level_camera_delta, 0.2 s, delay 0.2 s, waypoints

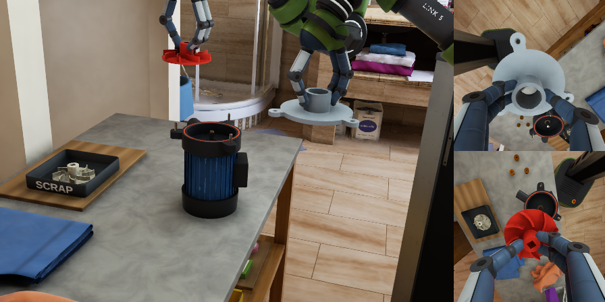R -78 204 1070, 0 100 0, 90 0 -44, 17, tips 0 -16 145, 12 19 146, -12 18 146. L 174 264 912, 0 100 0, -91 0 -42, 38, tips 0 28 145, 12 -27 146, -12 -27 146. Base. Camera 588, 1 38 92, 100 -4 0

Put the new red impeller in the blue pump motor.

R500499501500500500486t500522490i500480492m500479490 L500499501500500500485t500471489i500526490m500526490 B507504471
